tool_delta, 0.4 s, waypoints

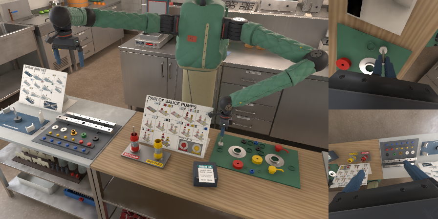R -438 460 1094, 0 100 0, -97 0 24, 110. L 351 943 1173, 0 100 0, 24 0 97, 9. Base. Camera 1044, 0 55 84, 100 0 0

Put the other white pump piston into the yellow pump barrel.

R500500500500500500500 L500499480500500500491
